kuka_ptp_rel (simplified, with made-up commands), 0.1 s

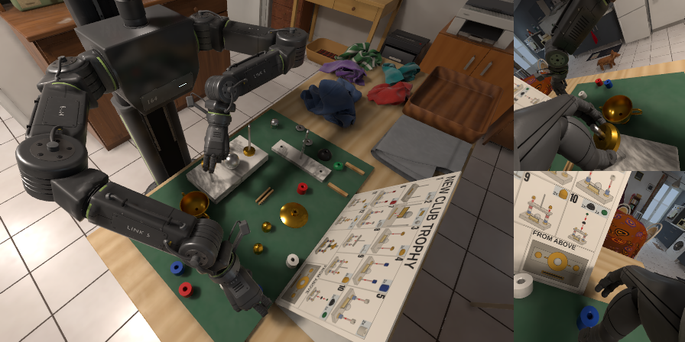R joints 96 33 -118 64 83 -34 62, 714 -223 61, 7 28 -96, 97 -25 0, 54, tips 12 6 105, 20 73 106, 5 73 105, -8 34 55, -18 33 50. L joints 92 25 -91 119 67 -58 61, 405 -83 138, -14 -14 -98, -71 71 0, 33, tips 13 -15 104, 20 -61 105, 5 -61 105, -9 -36 47, -18 -35 42. Torso joints 643. Base. Camera 777 -321 657, -39 47 -79, 74 67 3

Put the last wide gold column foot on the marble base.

L: PTP_REL {A1 -1.62, A2 0.10, A3 -1.22, A4 -0.32, A5 -2.02, A6 1.43, A7 0.19}
L: GRIP(18.5)
